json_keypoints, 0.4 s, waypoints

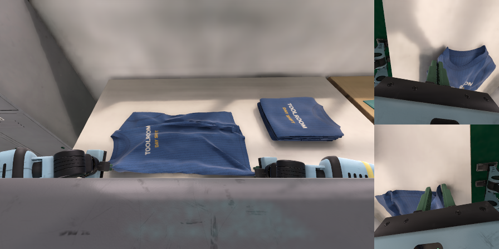R 306 -297 822, 34 0 -94, -94 1 -34, 26. L 321 326 849, 34 0 -94, 94 1 34, 4. Base. Head 0 52. Camera 91 0 1432, 62 0 -79, 0 -100 0
{"right": {"points": [265.0, -297.0, 934.7, 327.8, -297.6, 829.9, 284.8, -297.3, 814.1]}, "left": {"points": [280.3, 325.3, 962.3, 331.8, 325.7, 853.3, 309.6, 325.4, 845.3]}, "base": [0.0, 0.0, 0.000], "head": [0.000, 0.908]}

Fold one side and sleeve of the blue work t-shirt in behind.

{"right": {"points": [268.3, -299.4, 942.6, 334.1, -300.1, 838.8, 284.0, -299.7, 820.7]}, "left": {"points": [280.1, 325.4, 962.3, 330.1, 325.7, 852.7, 311.3, 325.5, 846.0]}, "base": [0.1, 0.1, 0.000]}
